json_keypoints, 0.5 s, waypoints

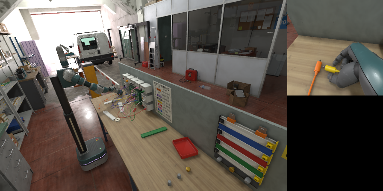R 646 129 875, 5 58 -81, 99 -12 -2, 12, tips 15 28 124, 15 66 125, 6 44 74, -10 41 66, -22 39 60. Base. Camera 80 -1814 1763, 40 80 -44, 86 -49 -11
{"arm": {"points": [639.2, 59.3, 972.0, 629.6, 131.3, 875.1, 661.6, 127.5, 874.5], "thumb": [14.8, 27.6, 124.3], "index": [15.0, 65.7, 125.5], "middle": [6.2, 43.8, 73.9], "ring": [-10.0, 40.5, 65.8], "little": [-21.7, 39.2, 59.9]}, "base": [0.0, 0.0, 0.000]}

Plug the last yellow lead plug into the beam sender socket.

{"arm": {"points": [639.3, 59.2, 971.4, 635.5, 130.4, 874.4, 655.5, 128.0, 873.9], "thumb": [14.9, 35.6, 124.3], "index": [16.2, 56.1, 125.8], "middle": [6.1, 43.7, 73.4], "ring": [-10.1, 40.5, 65.5], "little": [-21.5, 39.2, 60.0]}}
